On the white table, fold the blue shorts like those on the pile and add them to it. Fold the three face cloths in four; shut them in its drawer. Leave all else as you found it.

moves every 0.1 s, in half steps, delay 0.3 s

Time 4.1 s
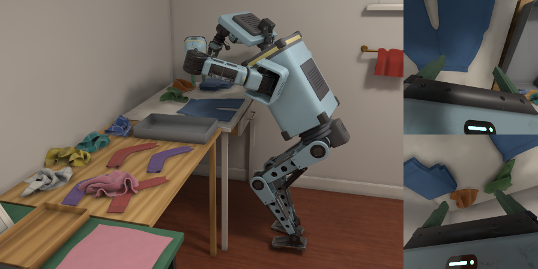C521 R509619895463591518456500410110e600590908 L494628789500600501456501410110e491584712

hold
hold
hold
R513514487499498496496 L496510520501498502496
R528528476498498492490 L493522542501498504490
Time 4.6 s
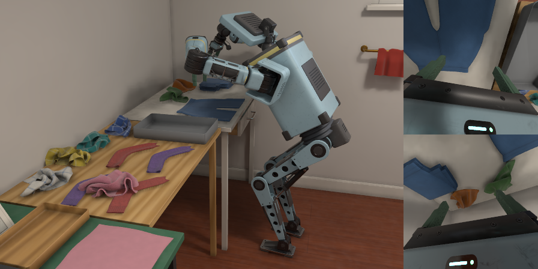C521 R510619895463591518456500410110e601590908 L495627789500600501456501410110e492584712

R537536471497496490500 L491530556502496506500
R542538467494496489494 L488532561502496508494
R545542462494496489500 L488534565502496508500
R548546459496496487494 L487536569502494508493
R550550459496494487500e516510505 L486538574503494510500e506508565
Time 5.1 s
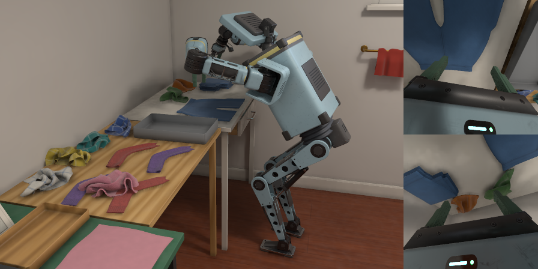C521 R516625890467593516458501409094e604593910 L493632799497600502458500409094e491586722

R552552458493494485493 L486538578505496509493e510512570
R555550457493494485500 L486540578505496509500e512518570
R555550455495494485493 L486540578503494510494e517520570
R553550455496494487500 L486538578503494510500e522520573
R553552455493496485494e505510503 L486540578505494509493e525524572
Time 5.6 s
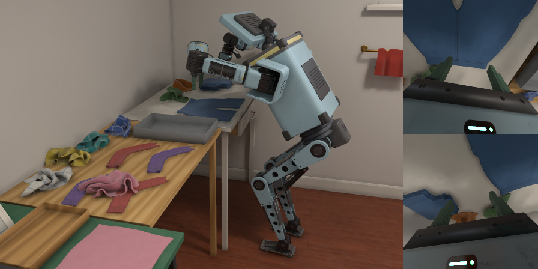C521 R530638878478597510462501407081e608597912 L489643819489599504462500407080e493590741

R550548459493496485500e503516503 L484538575505494509500e527524569
R548544459494494487494 L486536572503496510495
R546544462494494489500 L486534568502496508500
R541540466496496489496 L489532563504496507496
R536534469496496489500 L489526556504496507500
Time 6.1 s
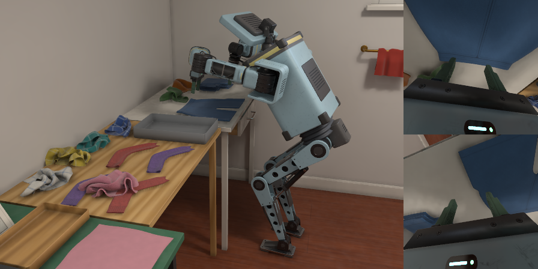C521 R545651866491599504467501406062e609601913 L486653840481598506468500405062e500596761

R531528473497496490500 L490522547502498506500
R520518483 L495514529501498504500
hold
hold
hold
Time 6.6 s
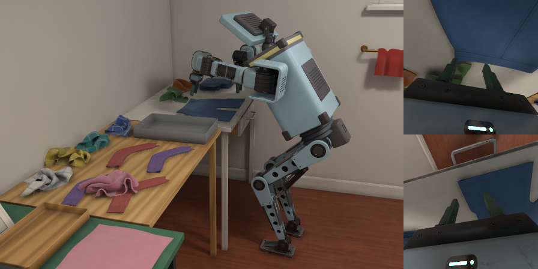C521 R555661857500600501471500404058e608605913 L483661855476597507471500404058e510603776

R497510499 L499510498
R497520497 L501520497
R496526493 L501528496
R496528493 L501528496
R498528492498500501500 L501528496500502500500
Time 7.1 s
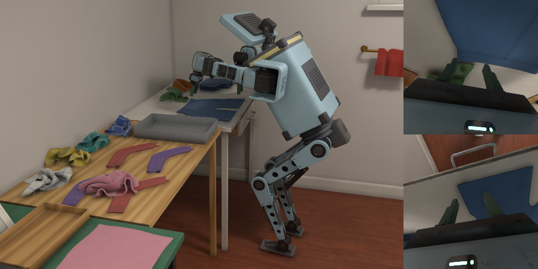C521 R555663857500600500471500404058e608606913 L483663855475597507471500404058e510604775

R498522494e495506497 L501524497
R499512496e498498501 L501514497
R497504499
L500500500
hold
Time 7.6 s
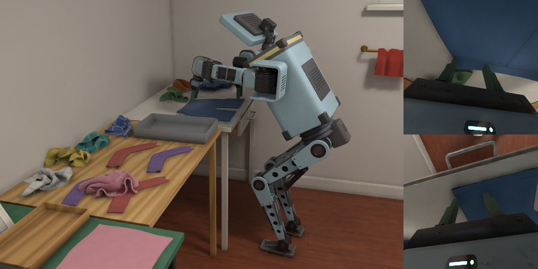C521 R554669855500600500471500404058e606608912 L483670854475597507471500404058e509607774

hold
R502502499 L500502500
R502504499 L498504501
R500506500 L498506501
R500506500 L498508501
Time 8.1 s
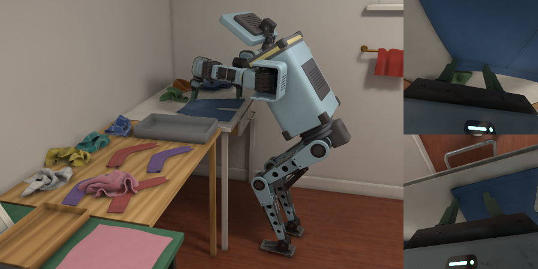C521 R554670855500600500471500404058e606608912 L483670854475597508471500404058e509608774

R500506500 L498508501
R500504500 L498506501
R500504500 L500506500
R500506500 L500506500
R500506500 L498506501
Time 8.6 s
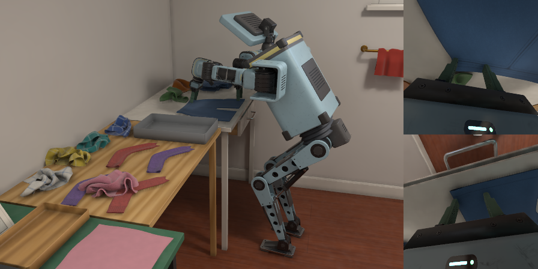C521 R554671855500600500471500404058e606609912 L482672855475597508471500404058e509609775

R498504501 L498506501
R498504501 L498506501
R500506500
R500506500 L498506501
R500506500
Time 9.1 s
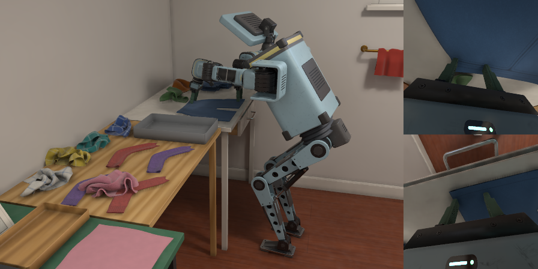C521 R554673855500600500471500404058e606610912 L482673855475597508470500404058e509610775

R500506500
R498506501
hold
hold
hold
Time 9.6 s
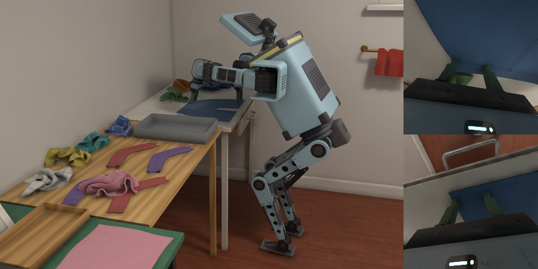C521 R554674855500600500471500404058e606611912 L482673855475597508470500404058e509610775

R500502500
R500504500
R500506500
R499506503
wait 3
L498508501
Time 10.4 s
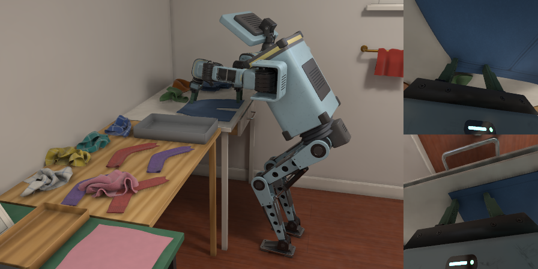C521 R554675855500600500471499404058e606611912 L482673855475597508470500404058e509610775

R500506500500502500494 L497508499500500500494
R499506496 L497506497
R496506495500500500493 L496506495500500500490
R498506494 L496506493
R498506494499500498494 L496506493498500501495
R498506494 L496508493
R498506494500500500494 L496506493500500500494
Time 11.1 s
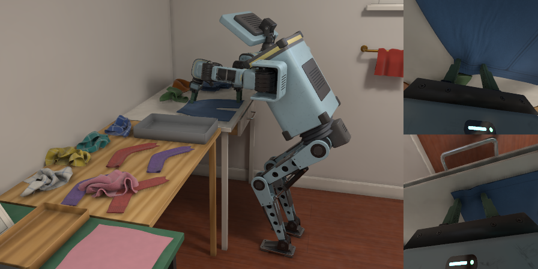C521 R554675854499600500471500404046e605611912 L482673854475597509470501405045e508610774

R498506494 L495506491
R498506494500500500494 L495508491498498501494
R498506494 L495506491
R500506494499500498494 L496506493498500501494
R499506492 L495508491
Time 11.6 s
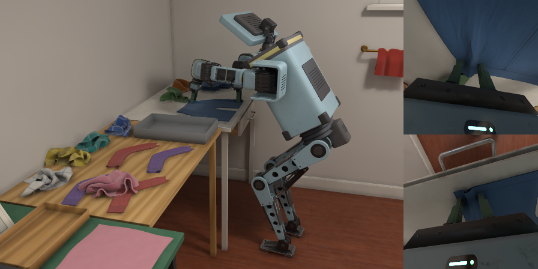C521 R553675852499600500471500404029e603611911 L482673852475596508471501404029e507609772

R500506494499500498494 L495508491500500500494
R498506494 L495506491
R498506494500500500494 L495508491499498498494
R499506492 L495508491
R500506494500500500496 L496506493498500501496
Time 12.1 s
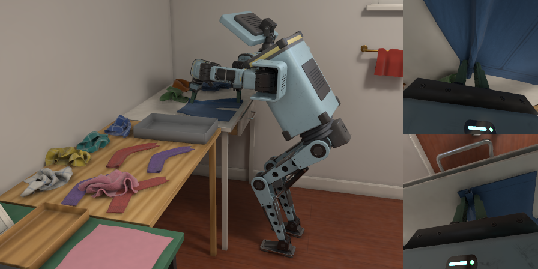C521 R553675851500600500471500404017e601611911 L481673851475596509470501405017e505609770

R500506494499500498500 L493506492
R500506494 L493508492
R499506492 L495508491
L495508491
hold
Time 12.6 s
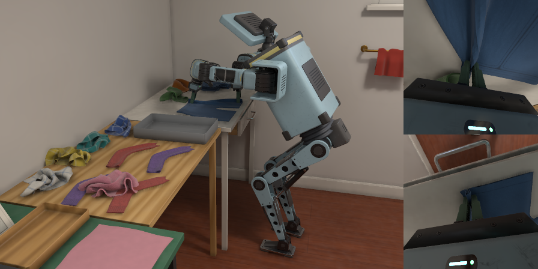C521 R552675849500600500471500404007e599612910 L481673849475597508470500405008e504609769

hold
L495506497
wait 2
R499494496 L497500497
R498482492 L496494495
R497474490 L496488493
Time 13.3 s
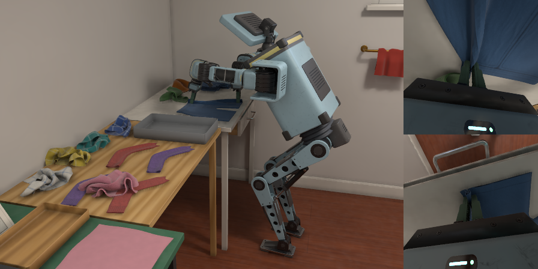C521 R552675849500600500471500404007e599612910 L481673849475597508470501405008e504609768

R496470489 L498484494
R496468489 L500484494
R496468487 L499484492
R495468485 L498484492500498500500
R493468484 L498484492
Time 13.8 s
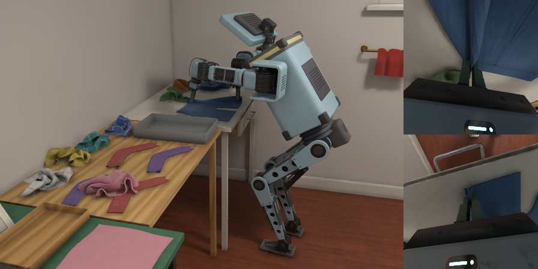C521 R551668846500600500471500404006e596609909 L480669847475597508471500404007e503607767

R494468481502500499500 L499486490
R493468477 L499486490502500499500
R491468473504500499500 L496486489504500499500
R490466470e463468476 L496484489506500498500
R489466466501498497500 L495486485506500498500
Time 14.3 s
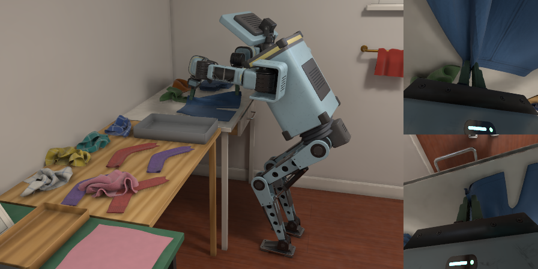C521 R549659841500600501471501404006e590604906 L480665845475597508471501404007e501604764

R489468466502498499500 L497488484504500499500
R488472464504500499500 L496488482504500499500
R488476462 L494490483506500498500
R484482459502500499500 L494494481506500498500
R486490458504500499500 L496498480506500498500e487494473
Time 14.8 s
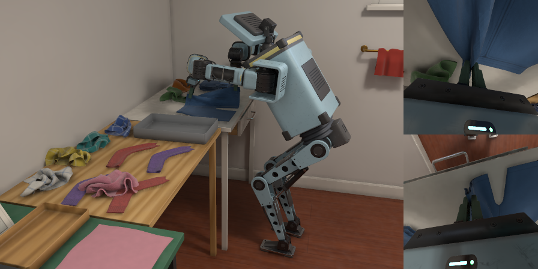C521 R546650832502600504471504404006e580597899 L479661841476596512471505404007e497602757

R486496458 L496500480506500498500e488494468
R486498456504500499500 L494498481506500498500e488498470
R485498454 L494498481506500498500e488504470
R486498452504500499500 L493500479508500498500e488502468
R486498452504500501500 L493500477508500498500
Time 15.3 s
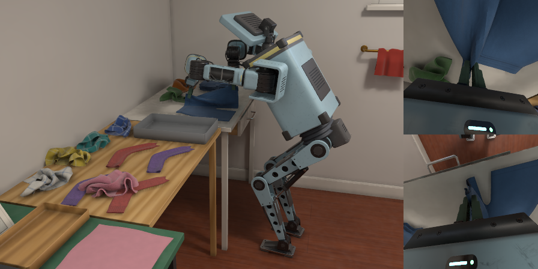C521 R542647820503600507471507404006e568593889 L477660836478596518471511405007e493601748

R486500452504500501500 L494500477506500498500
R485500452 L495500478506500498500
R485500454502500499500 L493500479505500496500
R488502456504500499500 L494502481505500496500
R489504459504500499500 L494502483508500498500
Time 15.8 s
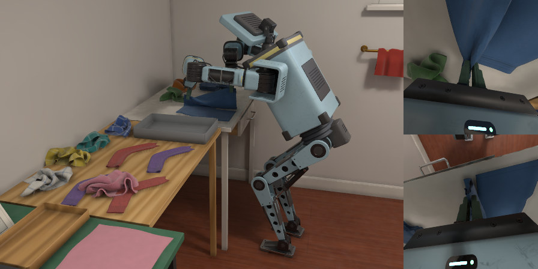C521 R538647807503599510471511405006e558591876 L475660829480595524472518406007e490602739

R490510461504500499500 L494504483508500498500
R490518461 L494506483506500498500
R490526461502500499500 L495510485506500498500
R491530465502500499500e483508461 L495510485506500498500
R491530467502500499500 L496512487506500498500
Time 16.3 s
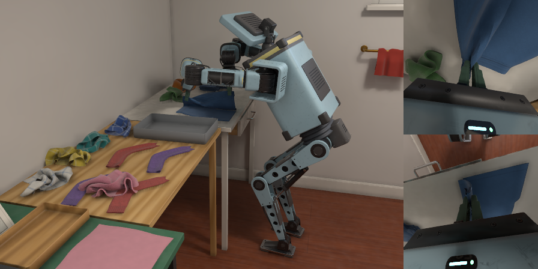C521 R535649796505599513471514405006e552592863 L474661825482594530472524407007e489604731

R491530471504500501500 L496512487506500498500
R493530473 L497514490506500498500
R494528475 L495510491506500500500
R495528478500500500500 L498510492504500499500
R496528480 L498510492502500499500
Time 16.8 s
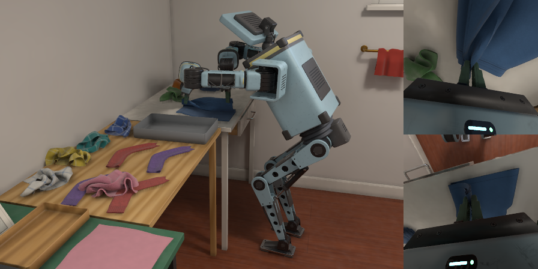C521 R533657787505599516471517406006e547595853 L472664821484592535473530409007e488607725

R494528483 L496508495502500499500
R497528484 L497510497504500499500
R498526486 L497510497
R498524488 L499508496502500499500
R500514494 L499504498
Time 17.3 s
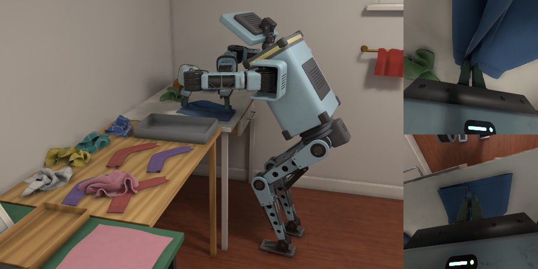C521 R532665782505598517471517406006e546600847 L472667819485591538473533410007e488609721

L498502501
hold
R500500500
hold
hold
R499504496 L500500500
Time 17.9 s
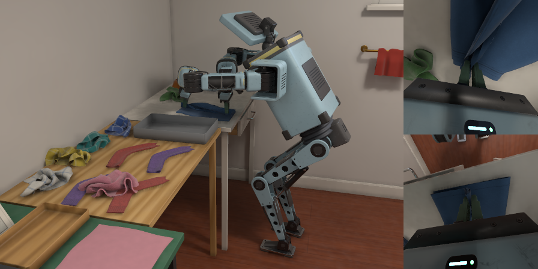C521 R531668780505599516471517406006e545602845 L471668819485591539473534410007e488610721

R498506492 L499502498
R496506489 L499502496
R496504487e497516490 L501502496
Re498528494 Le499498496
Re499534503
R500500500e500536500 L499498503501500502500
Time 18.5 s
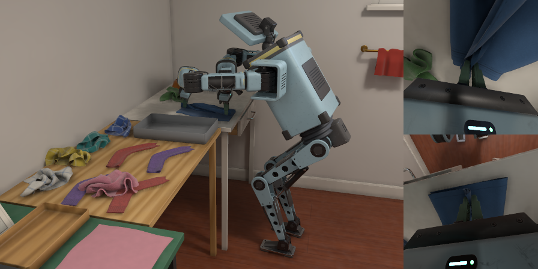C521 R531670778505598516471517406006e545604843 L471668818485591539473534410007e488610720

R499502496500500500512e500530494 L499502498498500501511
R497500490 L498500492496500501500
R498502488e498512488 L499502490494500502500
Re499528492
Re501534497 L500500500
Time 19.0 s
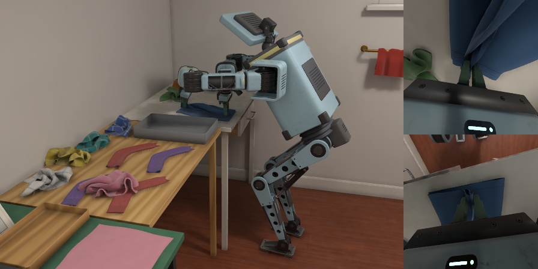C521 R530670777505598516471517406018e544611843 L471668817484591537473532409007e488609720

R498500501500500500515e503532495 L500500500500500500515
R498500494e500510494 L498500494496500501500
R496500489 L496498487494500502500
Re499506492
R499500496e503524495 L499500496
